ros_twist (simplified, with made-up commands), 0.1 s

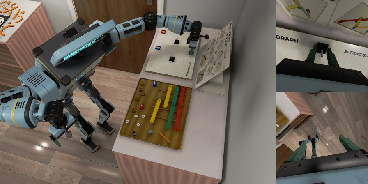R 394 -338 236, 0 0 -100, 0 -100 0, 110. L 495 691 41, 0 0 -100, 38 -93 0, 34. Base. Camera 994 -493 1239, -39 45 -80, 78 62 -4

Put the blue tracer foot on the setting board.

right_twist: {linear: {x: 0.000, y: 0.000, z: 0.000}, angular: {x: 0.00, y: 0.00, z: 0.00}}
right_gripper: {position: 0.110}
left_twist: {linear: {x: 0.000, y: 0.000, z: 0.000}, angular: {x: 0.00, y: 0.00, z: 0.00}}
left_gripper: {position: 0.039}
cmd_vel: {linear: {x: 0.000, y: 0.000}, angular: {z: 0.00}}
